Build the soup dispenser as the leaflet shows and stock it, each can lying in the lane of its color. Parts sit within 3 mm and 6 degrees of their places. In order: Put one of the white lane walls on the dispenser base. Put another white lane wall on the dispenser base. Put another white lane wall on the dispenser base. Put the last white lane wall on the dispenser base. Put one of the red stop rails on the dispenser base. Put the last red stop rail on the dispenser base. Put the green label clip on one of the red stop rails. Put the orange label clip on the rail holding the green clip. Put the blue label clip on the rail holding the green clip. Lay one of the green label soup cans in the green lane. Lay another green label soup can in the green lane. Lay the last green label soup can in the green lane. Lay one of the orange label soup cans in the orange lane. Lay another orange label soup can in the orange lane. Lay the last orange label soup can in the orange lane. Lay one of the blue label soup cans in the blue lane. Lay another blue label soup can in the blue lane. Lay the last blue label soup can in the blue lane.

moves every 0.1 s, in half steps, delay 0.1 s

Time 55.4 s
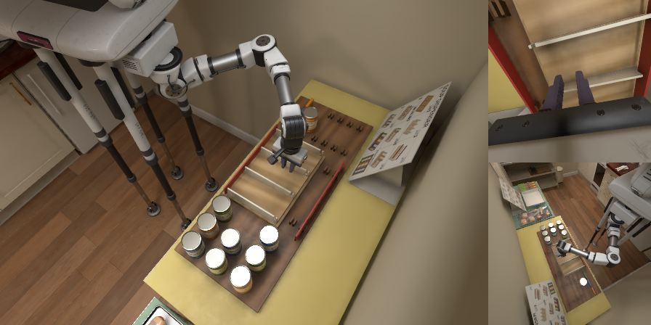C556 R534745403498600501418498558022e513685488

R594522434
R592530435
R586538441498500496500
R559544458
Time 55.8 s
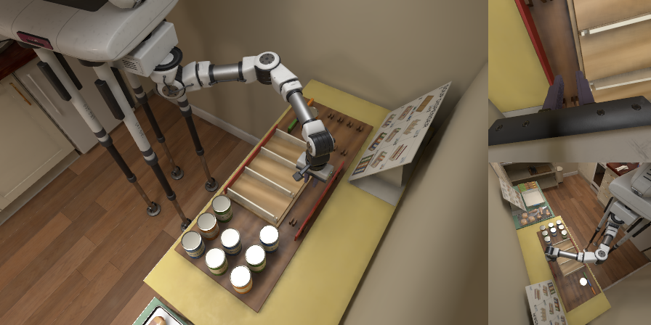C556 R553750389498600501418498557022e514690468

R532544480
R512530493
hold
hold
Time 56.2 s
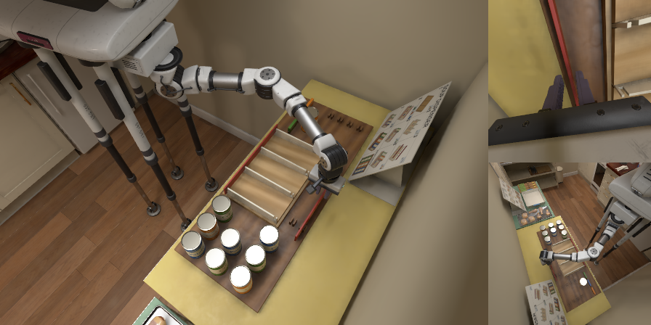C556 R559757385499600500418499557022e514694464

hold
R500508500
R498516501
R497526499
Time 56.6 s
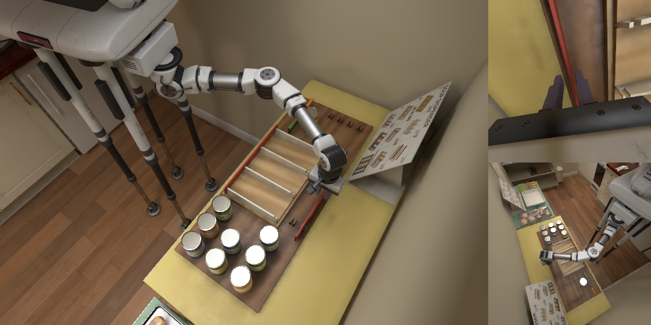C556 R559759385500600500418500557022e514695464

R500528500
R500526500
R500522500500500500478
R500516500
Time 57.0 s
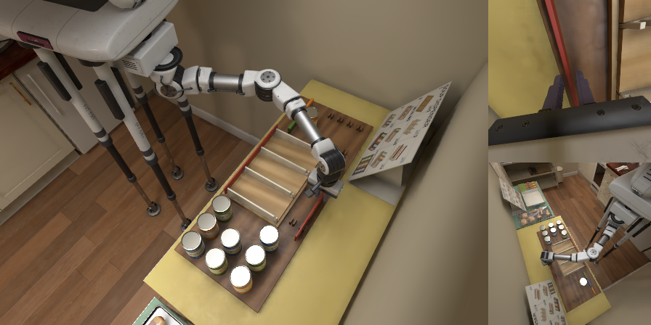C556 R559764385500600500418500557022e514697464

R500508500
R500502500
hold
hold
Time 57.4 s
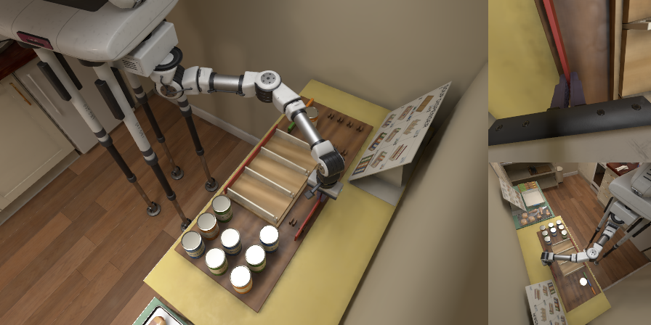C556 R558765385500600500418500557005e514698464

R500484500
R498464501
R487442509
R472432520
R457432533
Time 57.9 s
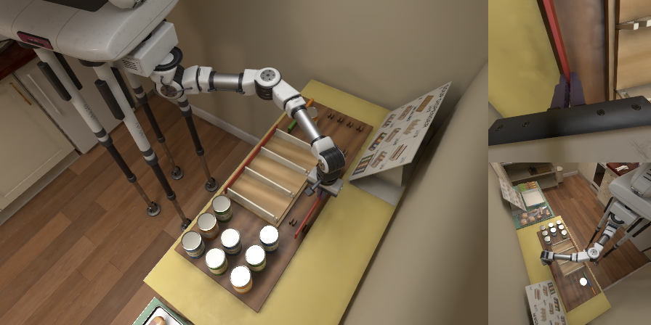C556 R557757386500600500418500557005e514692468

R440444544
R431456549e499476576
R435470547
R454496532
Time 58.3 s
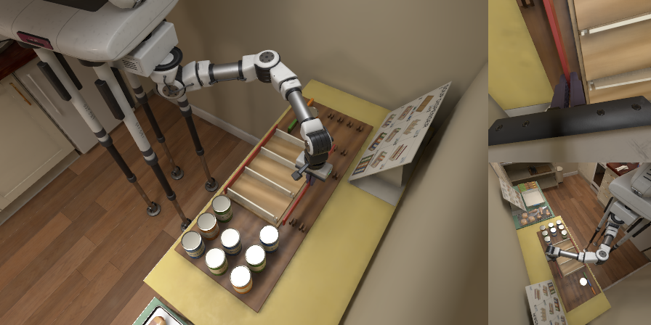C556 R545746395501600500418501557005e514686483

R476518515
R491520505
hold
hold
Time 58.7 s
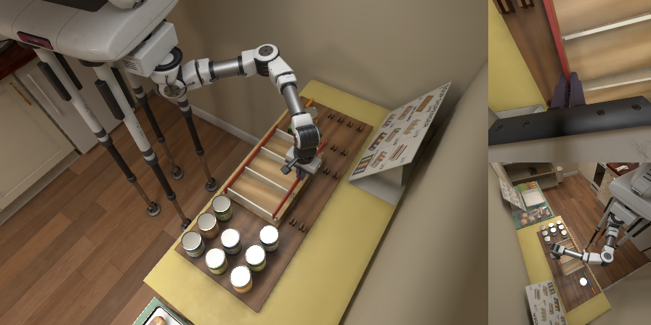C556 R540748399500600500418500557005e514687486

hold
R500504500
R500508500
R500512500
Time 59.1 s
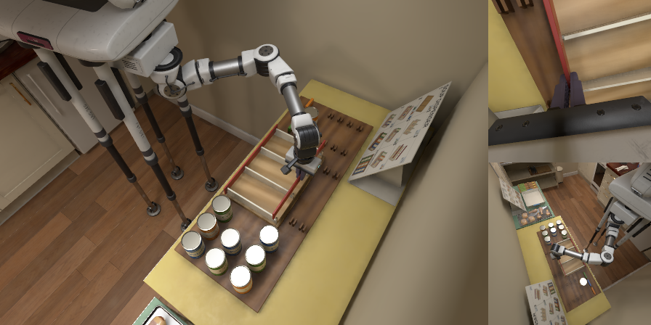C556 R540748399500600500418500557005e514687486

R500514500
R500520500
R498522501
R498526501
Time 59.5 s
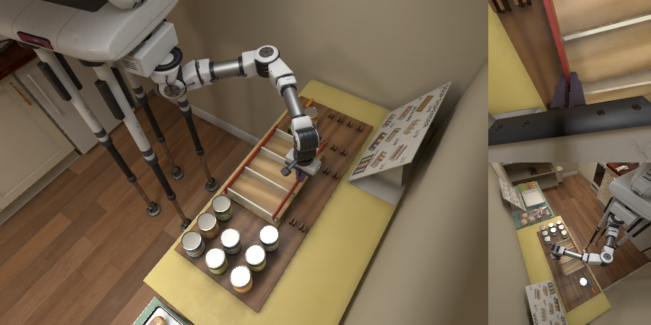C556 R540752399500600500418500557005e514689486

R500526500
R500522500
R499514498
R500508500
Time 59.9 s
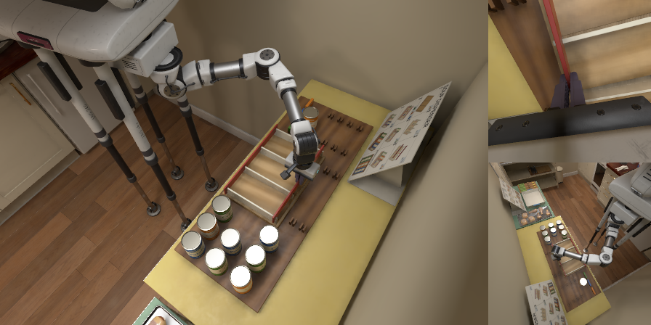C556 R540757399500600500418500557005e514692486

R500506500
hold
hold
R500500500500500500512
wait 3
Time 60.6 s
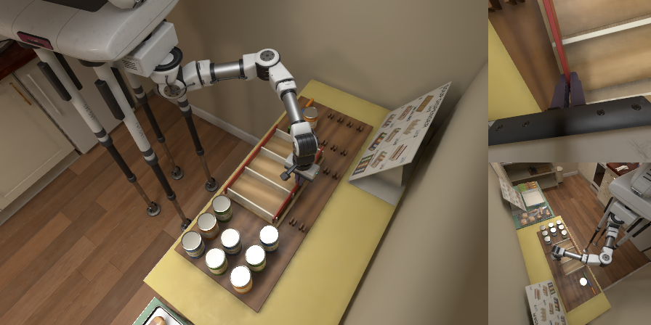C556 R540758399500600500418500557005e514692486

hold
hold
hold
hold
R500480500
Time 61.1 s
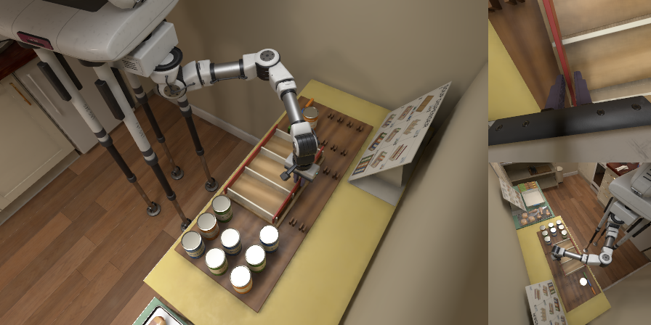C556 R540758399500600500418500557017e514692486

R501458502500500500511
R500442509
R499440523
R501452556
